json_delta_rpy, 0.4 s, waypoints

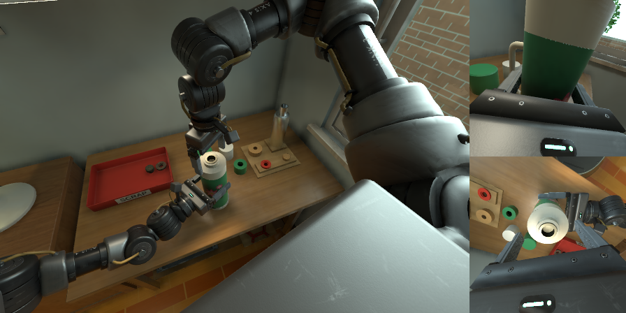R 446 -171 249, 1 1 -100, -46 89 0, 102. L 449 -184 129, 26 -97 0, -97 -26 -1, 83. Base. Camera 114 -41 660, 55 -35 -76, -54 -84 0

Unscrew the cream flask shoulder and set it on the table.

{"right": {"position": {"x": 0.6, "y": -0.7, "z": -37.2}, "rotation": {"roll": -0.1, "pitch": 0.5, "yaw": -0.4}}, "left": {"position": {"x": 0.2, "y": 0.2, "z": -4.1}, "rotation": {"roll": 0.1, "pitch": 0.1, "yaw": 0.0}, "grip": 0.67}, "base": {"forward": 0.1, "left": 0.0, "turn_left": 0.0}}
